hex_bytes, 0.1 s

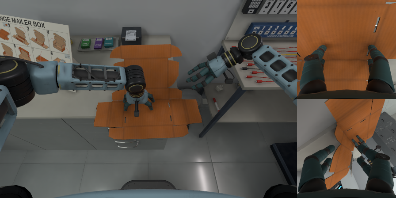R 183 462 401, -73 68 -6, -29 -40 -87, 53, tips 19 -35 131, 19 35 131, -19 35 131, -19 -47 131. L -45 565 343, 0 98 18, -100 0 -2, 100, tips 20 59 134, 19 -57 134, -19 -66 131, -19 66 131. Base. Head 0 56. Camera 1486, 0 83 55, 100 0 0

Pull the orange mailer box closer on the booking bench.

8437EE81F82F8D87E9BB98008008008008008008008008008008008007F38078048078678080517F38287F48007C37EA800800800800800800800800800800800
